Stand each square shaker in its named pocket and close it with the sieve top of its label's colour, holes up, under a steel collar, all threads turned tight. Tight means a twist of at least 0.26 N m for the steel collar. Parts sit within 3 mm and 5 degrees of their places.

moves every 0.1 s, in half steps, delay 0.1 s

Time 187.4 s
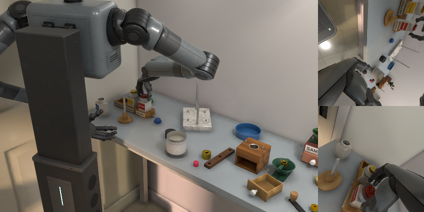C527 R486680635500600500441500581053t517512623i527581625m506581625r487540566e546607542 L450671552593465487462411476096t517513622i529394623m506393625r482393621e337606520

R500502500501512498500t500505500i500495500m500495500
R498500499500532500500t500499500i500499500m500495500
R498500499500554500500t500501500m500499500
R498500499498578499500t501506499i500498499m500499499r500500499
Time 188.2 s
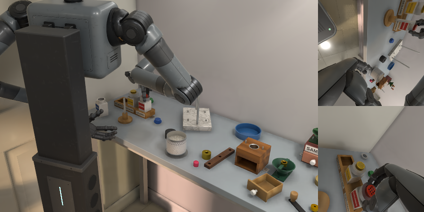C527 R486680635499600499515501599044t516516623i526577624m506576625r487540564e526629531 L450671552593465487462411476096t517513622i529394623m506393625r482393621e337606520

R497496501501560498500r500500497
R500498500501532498500r500500497
hold
Rm500496499r500501497
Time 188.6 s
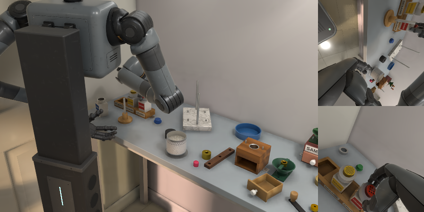C527 R486680635499600500558500582044t516516623i526577625m506576624r487540561e512636532 L450671553593465487462411476096t517513622i529394623m506393625r482393621e337606520

hold
Rt501506500i500496500m500497500
R499498502498498499500t500502500i500499500m500499500r500499501
R501498503t500499500i500501500m500501500r500499502e510496506
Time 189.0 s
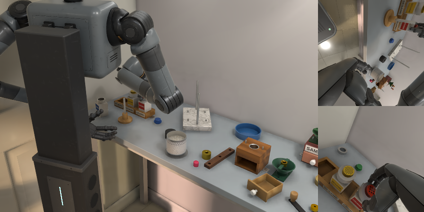C527 R486680635500600500558500581044t516516623i526577625m506576625r487541558e512636532 L450671553593465487462411476096t517513622i529394623m506393625r482393621e337606520

R502496501500496500500t500499500i500502500m500502500
R503492502500490500500t500498500i500502500m500502500
R503494502500474500500t500498500i500503500m500503500
R503496502500454500500t500497500i500503500m500503500
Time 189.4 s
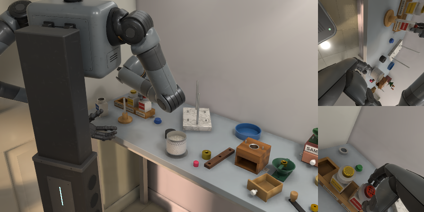C527 R486679635500600500555500584048t516514623i526579625m506578625r487540560e514635533 L450671553593465487462411476096t517513622i529394623m506393625r482393621e337606520

R502496501499432502500t500497500
R502496501501418503500e585444495
R503496499502412501500t501500500i500501500m500502500r500500502
R503496499502414501500r500500504
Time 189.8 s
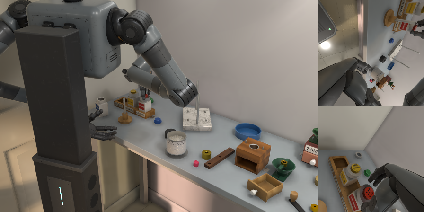C527 R487678636500600500512500599054t516511623i527582625m506581625r487540560e527628531 L450671552593465487462411476096t517513622i529394623m506393625r482393621e337606520

R502496501501430503500m500501500r500500505
R501496503499452502500r500500504
R498496508499476502500r500500503
R494496510499492502500
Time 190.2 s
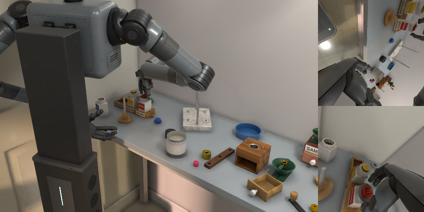C527 R487677636500600500462500592055t517511623i527582625m506582625r487540565e541614536 L450671553593465487462411476096t517513622i529394623m506393625r482393621e337606520

R493498512
R494500510
R493502508
R497500505
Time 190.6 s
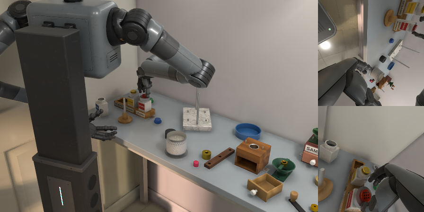C527 R486677638500600500458500591054t517511623i527582625m506582625r487540566e541614539 L450671552593465487462411476096t517513622i529394623m506393625r482393621e337606520

R498500503
R500500500
R504500486
R510502476
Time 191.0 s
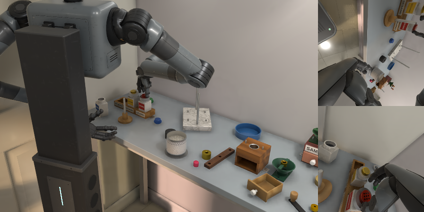C527 R485677639500600500458500591055t517511623i527582625m506582625r487540566e541614540 L450671553593465487462411476096t517513622i529394623m506393625r482393621e337606520

R507512481
R499520490
R497516498
hold
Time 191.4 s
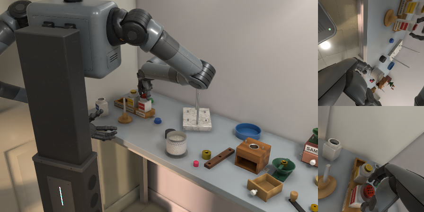C527 R487679635500600500459500591055t517511623i527582625m506582625r487540566e541614536 L450671552593465487462411476096t517513622i529394623m506393625r482393621e337606520

R500502500
hold
hold
hold
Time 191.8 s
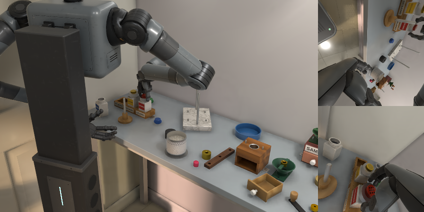C527 R486680635500600500458500591055t517511623i527582625m506582625r487540566e541615536 L450671553593465487462411476096t517513622i529394623m506393625r482393621e337606520

Rt500505500i500495500m500495500
hold
Rt500505500m500495500
Rt500499500i499494500m500495500
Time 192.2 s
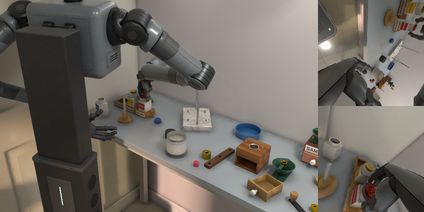C527 R486680635500600500458500591048t517514623i526579625m506578625r487540566e541615536 L450671553593465487462411476096t517513622i529394623m506393625r482393621e337606520

Rt500499500i499494500m500495500
Rt500501500i500499500m500499500
Rt501518498i500494499m500495498r500500499
Rt503533493i499487497m500488496r500500497
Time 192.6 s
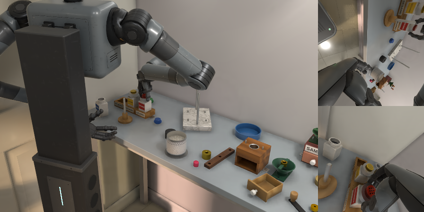C527 R486680635500600500458500591046t516513624i526575625m506574625r487540566e541615536 L450671553593465487462411476096t517513622i529394623m506393625r482393621e337606520

Rt504541487i498480495m500482493
Rr500500497
Rt505540487i498477494m500479493r500500497
Rr500500497
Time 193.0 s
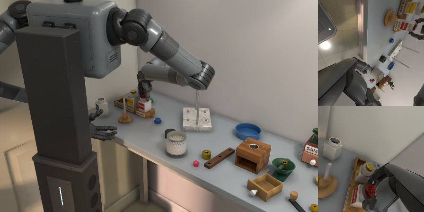C527 R486680635500600500458500591041t516518623i526576625m506575624r487540563e541615536 L450671552593465487462411476096t517513622i529394623m506393625r482393621e337606520

R498500499t505540486r500500497
hold
R500500500500510500500r500501497
R500500500500530500500
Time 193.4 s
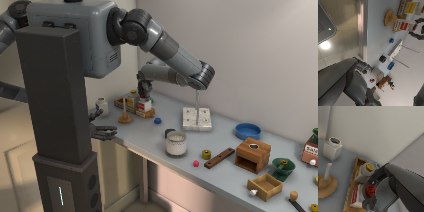C527 R486680635500600500459500591041t516517624i526575625m506574624r487540560e541615536 L450671553593465487462411476096t517513622i529394623m506393625r482393621e337606520

R500498500500542500500
R502498501501542498500t508540486r500501499
R503498502501530498500
R500500500500514500500t513540486r500501499
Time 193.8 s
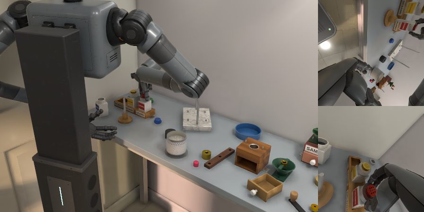C527 R486680635500600500482500598040t510518623i526575625m506574625r487541558e534622532 L450671553593465487462411476096t517513622i529394623m506393625r482393621e337606520

hold
hold
Rt515540486r500501500
Rt508521496i499489498m500489497
Rt499500500i500499500m500499500r500499500
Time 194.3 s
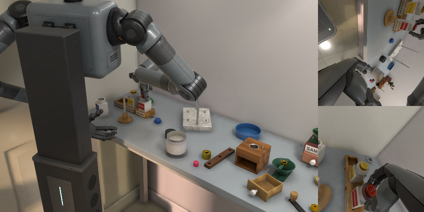C527 R486680635500600500487500599041t511517623i526575625m506574625r486543557e533623531 L450671553593465487462411476096t517513622i529394623m506393625r482393621e337606520

Rt499499500i500501500m500501500r500499500
Rt500499500i500502500m500502500
Rt501499500i500502500m500502500
Rt501498500i500503500m500502500
Rt504492500i501508500m500508500r500499504
